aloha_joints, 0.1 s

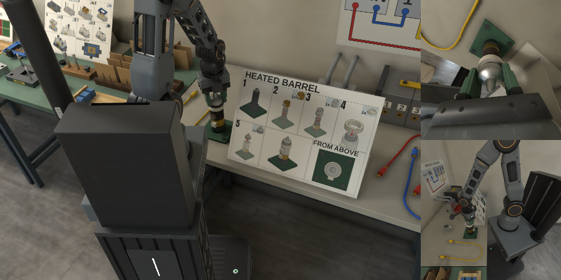R joints 25 12 141 0 28 -47, 320 -122 968, 0 0 -100, 38 -93 0, 43. Torso joints 575. Base. Camera -715 -284 1769, 71 14 -69, 10 -99 -10
[0.437, 0.206, 2.455, 0.001, 0.481, -0.824, 0.46, 0.575, 0.000, 0.000, 0.000]

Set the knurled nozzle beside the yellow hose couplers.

[0.433, 0.202, 2.453, 0.000, 0.487, -1.329, 0.32, 0.575, 0.000, 0.000, 0.000]
